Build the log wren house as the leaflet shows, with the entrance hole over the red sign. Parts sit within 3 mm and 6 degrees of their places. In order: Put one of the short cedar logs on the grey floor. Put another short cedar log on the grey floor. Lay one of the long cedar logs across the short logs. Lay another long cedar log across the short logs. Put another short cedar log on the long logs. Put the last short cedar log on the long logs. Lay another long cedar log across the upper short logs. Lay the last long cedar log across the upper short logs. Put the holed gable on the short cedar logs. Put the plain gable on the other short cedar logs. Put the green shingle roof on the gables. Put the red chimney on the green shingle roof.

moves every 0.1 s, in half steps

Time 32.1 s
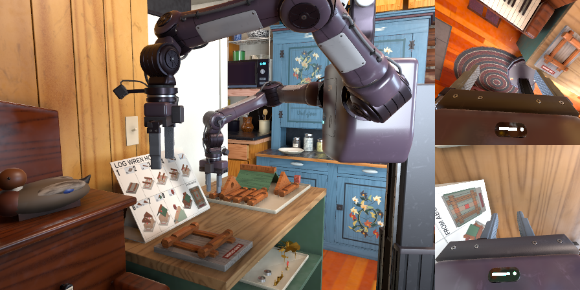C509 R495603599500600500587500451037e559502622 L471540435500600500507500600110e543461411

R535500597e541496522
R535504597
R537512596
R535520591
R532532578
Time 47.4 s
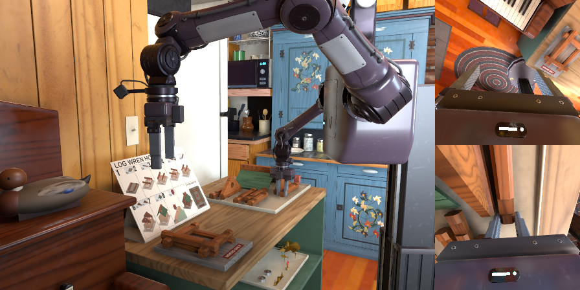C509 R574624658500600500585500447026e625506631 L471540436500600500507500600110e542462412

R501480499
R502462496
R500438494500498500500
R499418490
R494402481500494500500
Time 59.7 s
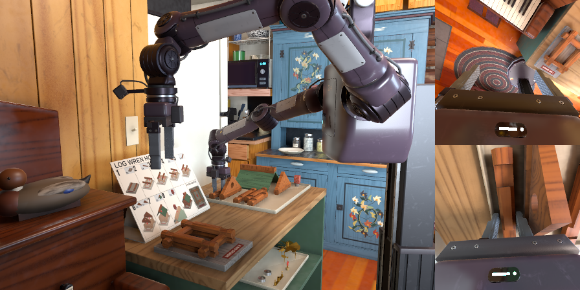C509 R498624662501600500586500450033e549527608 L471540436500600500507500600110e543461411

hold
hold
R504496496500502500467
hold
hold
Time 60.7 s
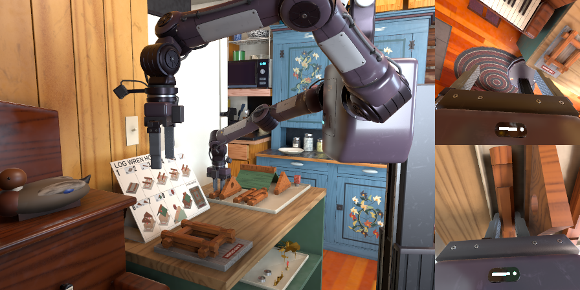C509 R498624662500600500586500449026e549527608 L471540436500600500507500600110e543461411

R504458496
R505432493
R505412485
R504398475
R502394463
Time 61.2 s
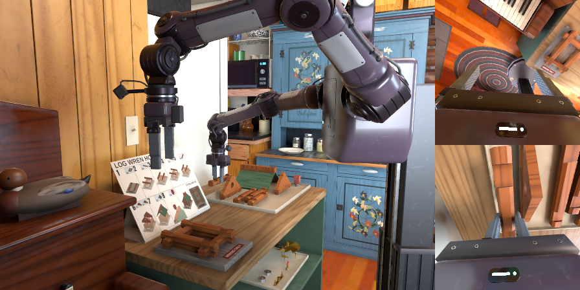C509 R497605660499600500586501449026e556511619 L471540436500600500507500600110e543461411

R496400445
R490416426e522450516
R483438408501498499500e508460503
R479460398e497474497
R480482392499500499500e486484491
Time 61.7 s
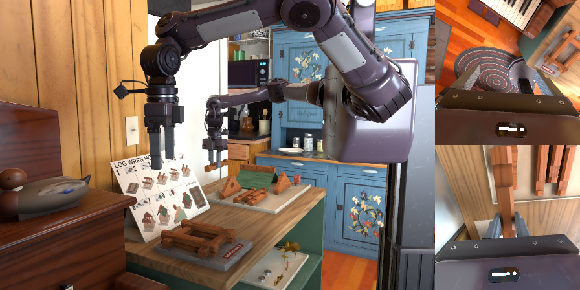C509 R493586640499600501587501450026e564499625 L471540435500600500507500600110e543461411

R478496391e474484483
R479504388e469492480
R479508388500498500500e462500475
R477508389e458500470
R477508389e451494463
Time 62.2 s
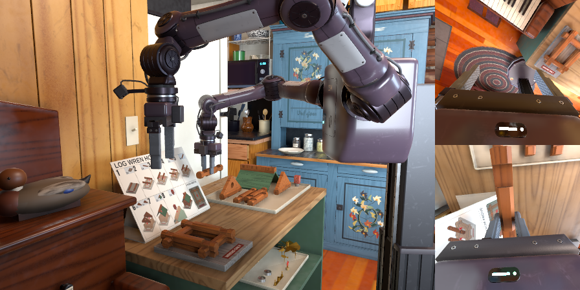C509 R486587610500600501587500450026e557496620 L471540435500600500507500600110e543461411

R477508389e449492457
R478510391e448500453
R478508391499498501500e449508452
R480508390e447506443
R480508392
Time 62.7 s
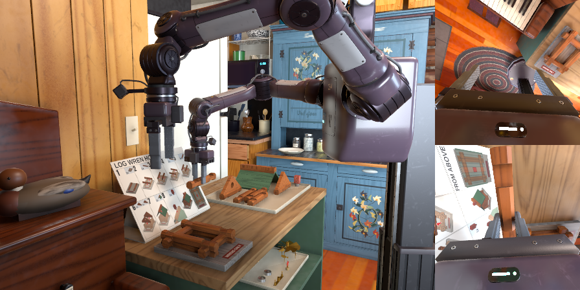C509 R479590580500600500587500451026e544496608 L471540435500600500507500600110e543460411

R478508391
R477506392
R477508392
R478510394500498500500
R480514392
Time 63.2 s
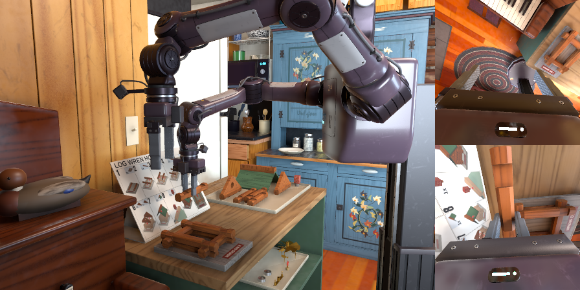C509 R472593550500600500587500451026e532500588 L471540435500600500507500600110e543460411

R480520395e465520400
R479528398e474524389
R481538412
R487548431
R493548458
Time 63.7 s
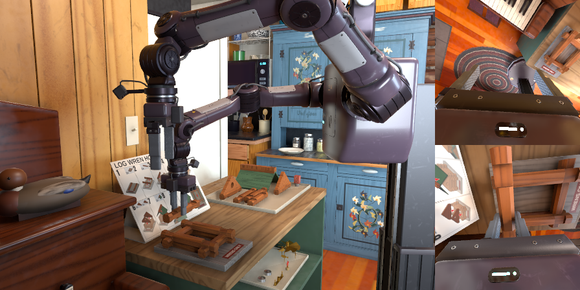C509 R467603524500600500588500452026e526507562 L471540435500600500507500600110e543460411

R498536483
R503520497
hold
hold
hold
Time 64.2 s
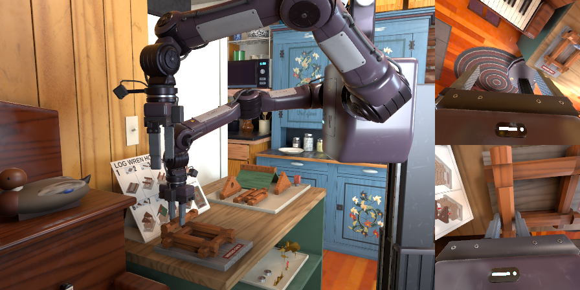C509 R466608522500600500588500452026e526511557 L471540435500600500507500600110e543460411

hold
hold
hold
R507496505
hold
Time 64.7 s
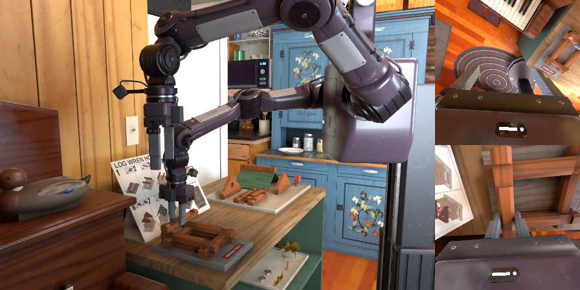C509 R466608522500600500588500452026e526511558 L471540435500600500507500600110e543460411

hold
hold
hold
R503508503508498503500
R501514504518498508500
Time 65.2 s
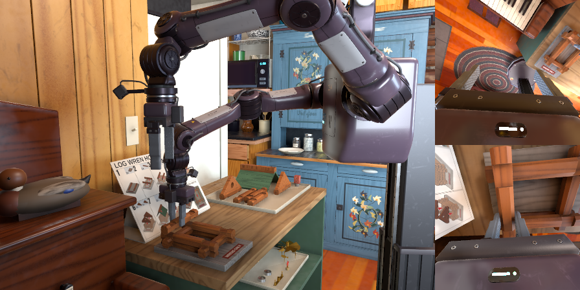C509 R466609522498600504588504453026e526511556 L471540435500600500507500600110e543460411

R503512503518500508500
R505506503512500508500
R511504506507500505500
R514502509
R511502506497500500500
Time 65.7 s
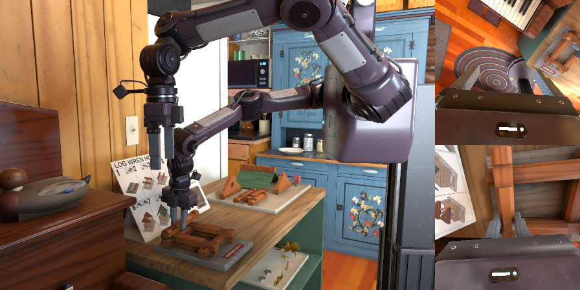C509 R467611523494599512587512453026e527512554 L471540435500600500507500600110e543460411

R505506503495500497500
R501506501495500497500
R499504499496500498500
R499500499496500501500
R501500501
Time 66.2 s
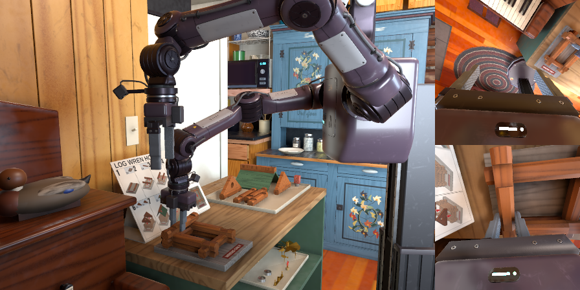C509 R466613522495600508588508453026e527514554 L471540435500600500507500600110e543460411

R507500502497500503500
R511498504497500500500
R510500505495500497500
R508502503490500495500
R505502503490500495500
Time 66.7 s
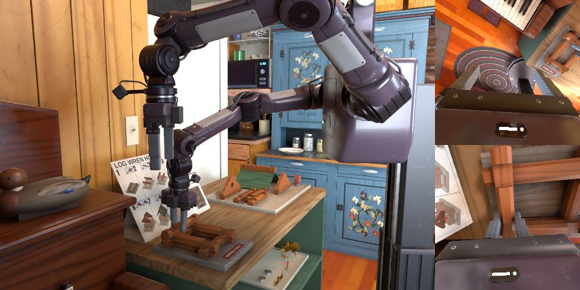C509 R467613523497600503588504452026e527514558 L471540435500600500507500600110e543460411

R503502503492500494500
R501500501493500495500
hold
hold
hold
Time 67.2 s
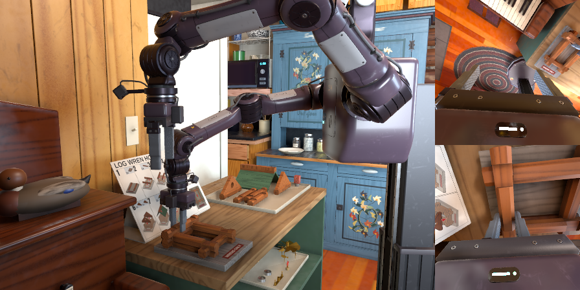C509 R466614522500600500588500452026e527515557 L471540435500600500507500600110e543460411

R505498503499500501514
hold
hold
hold
hold
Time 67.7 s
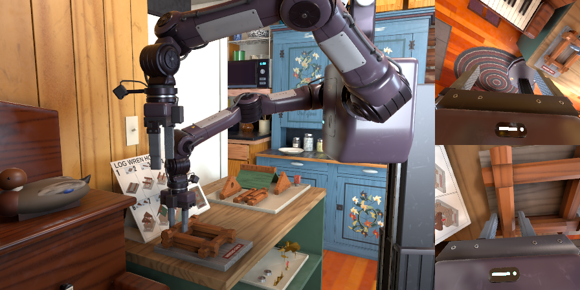C509 R466614523499600499588500452040e527515558 L471540435500600500507500600110e543460411

hold
R504496502
R504484502
R507466505501500499500
R516448521
R527438537
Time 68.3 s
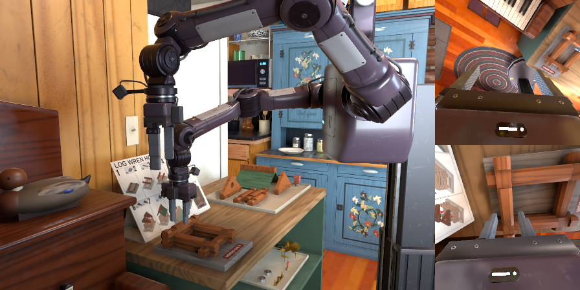C509 R468605525500600500588500452040e526510562 L471540435500600500507500600110e543460411

R544446562e510458593
R557464580e519466603
R564482590e529478602
R564492588
R564500588
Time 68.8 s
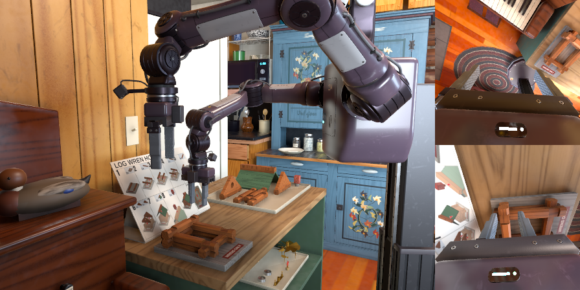C509 R483599547499600500588500452040e533502591 L471540435500600500507500600110e543460411

R564502588
R563504589
R563504589
R564504588500502500500
R564504588e566494559
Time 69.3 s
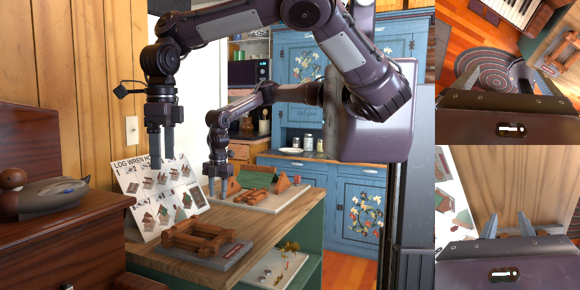C509 R500600571499600500587500451040e550502614 L471540435500600500507500600110e543460411

R564504588
R561502587
R563504589
R564504588
R563506586e579504532
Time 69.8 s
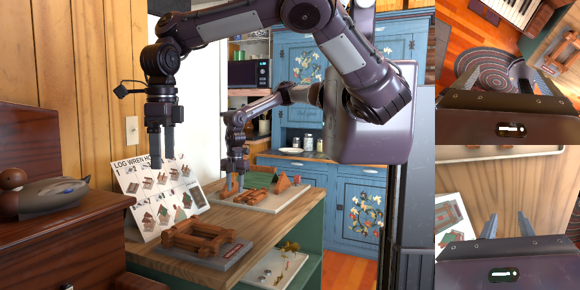C509 R517601595499600499587500451040e574502629 L471540435500600500507500600110e543461412

R561510587
R561516585
R560524580
R551536570
R542546556501500499500
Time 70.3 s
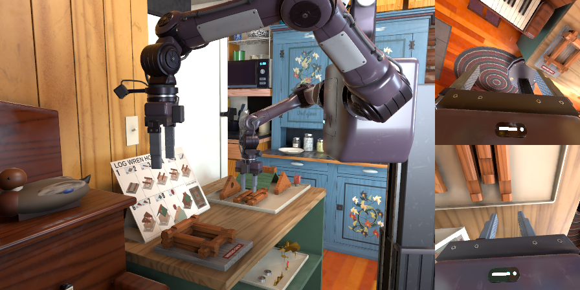C509 R532609617500600499587500451040e595505634 L471540436500600500507500600110e543461412

R525544534
R509534513
R504518502
hold
R503498497
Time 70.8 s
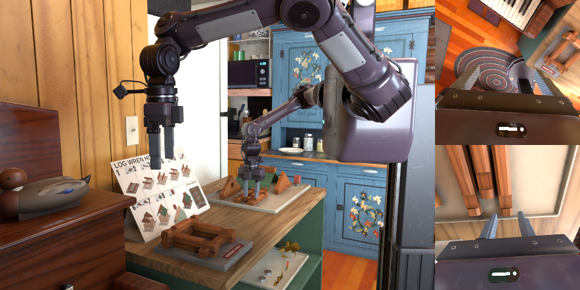C509 R534615620500600500587500451040e596506634 L471540435500600500507500600110e543461412

hold
hold
hold
R500498497
R498498494
hold
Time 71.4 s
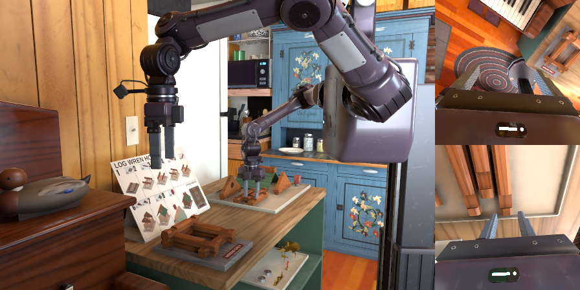C509 R534615620500600500587500451040e595506634 L471540436500600500507500600110e543461412

hold
R501500499
R501508499
R501518501
R500528500
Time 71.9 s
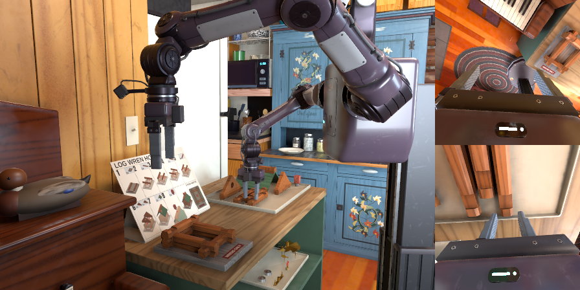C509 R534617620500600500587500451040e594506634 L471540435500600500507500600110e543461412

R501534499501500501500
R501528499
R503516500
R503506497
hold
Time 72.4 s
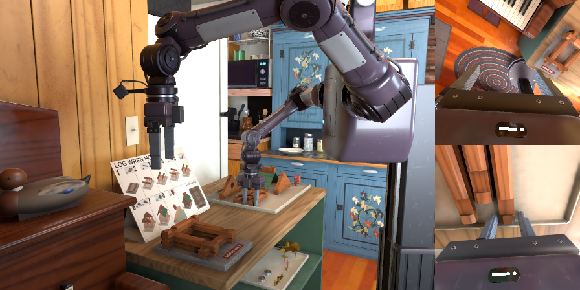C509 R534624620500600500587500451040e591507634 L471540436500600500507500600110e543460412

hold
R501498499500500500460
hold
hold
hold
hold
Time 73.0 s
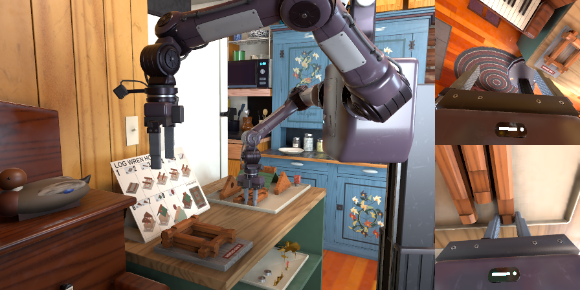C509 R534624620500600500587500451027e590507634 L471540435500600500507500600110e543461412

hold
R501494499
R501480499
R500464494
R494446476
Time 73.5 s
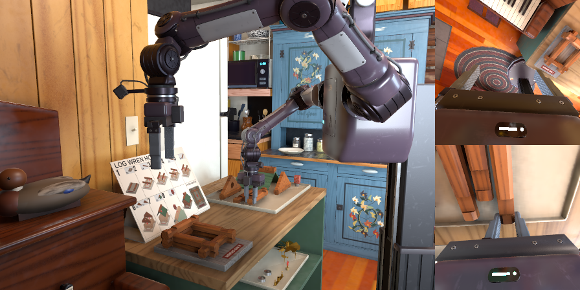C509 R533620620500600500587500451026e593507634 L471540436500600500507500600110e543460412

R486436454
R477442429
R470456409
R467468399
R465478394
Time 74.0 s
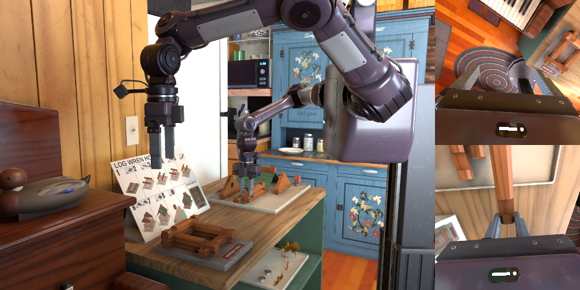C509 R526607600500600500587501451026e585505633 L471540435500600500507500600110e543461412

R467484396
R467486396
R468488395
R468488395e407498449
R465488397e407494440
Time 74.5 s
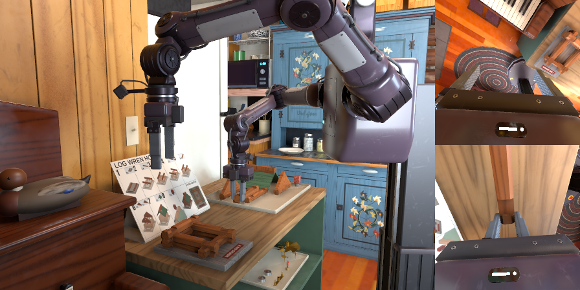C509 R517604571500600500587500451026e561506623 L471540435500600500507500600110e543460411

R465488397
R467488396
R465488394
R467488396e433500415
R468488397e436482407 Le493498504
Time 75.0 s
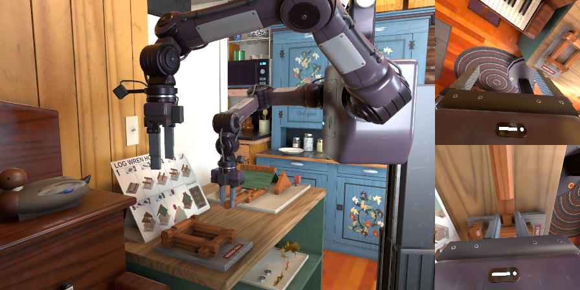C509 R506601543500600501587500451026e540506603 L471540435500600500507500600110e543460411

R465490397e442476402
R467490399e452478401
R465486397e461484398
R467492399e470498393
R467498399e477508392
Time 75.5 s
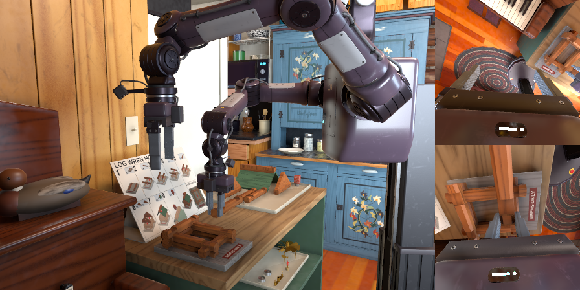C509 R496599514500600501587500451026e528501575 L471540435500600500507500600110e543460411

R468506403
R471522413
R477536429
R487540458
R495534483
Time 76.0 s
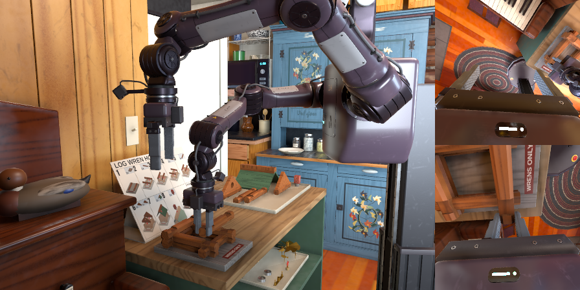C509 R489605492500600501587500451026e527508550 L471540435500600500507500600110e543460411

R501520499
hold
hold
hold
hold
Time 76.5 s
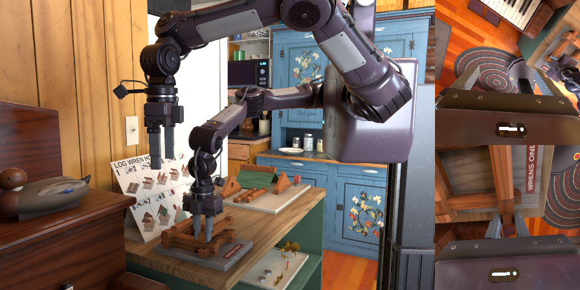C509 R489608492500600500587500451026e527510549 L471540435500600500507500600110e543460411

hold
R504500504
R504500507
hold
hold
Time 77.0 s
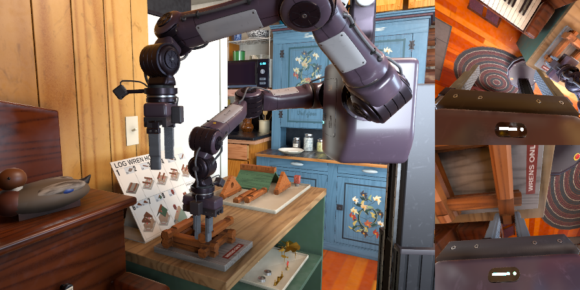C509 R489609492500600500587500451026e527510549 L471540435500600500507500600110e543460411

hold
R504508499502500490500
R504516499503500479500
R504516499503500479500
R504510502502500487500
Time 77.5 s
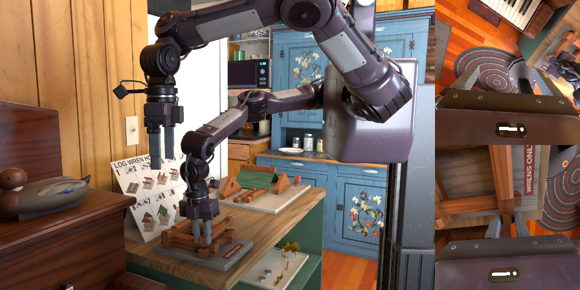C509 R489612492512599502587491451026e529513540 L471540435500600500507500600110e543460411

R504502507500500494500
R502498514
R503502513500500503500
R505504506500500506500
R506502498500500506500
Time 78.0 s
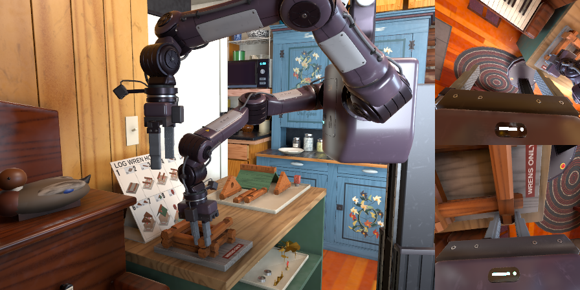C509 R488613493512599502587490451026e529514540 L471540435500600500507500600110e543460411

R505500493498500504500
R506500495498500504500
R506500500497500503500
R504498504
R502498509
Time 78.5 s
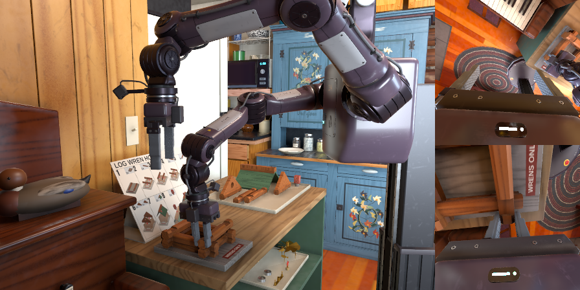C509 R489613492509600500587492451026e529514542 L471540435500600500507500600110e543460411

R501498510498500504500
R501498507498500510500
R504500502501500513500
R506500500501500513500
hold
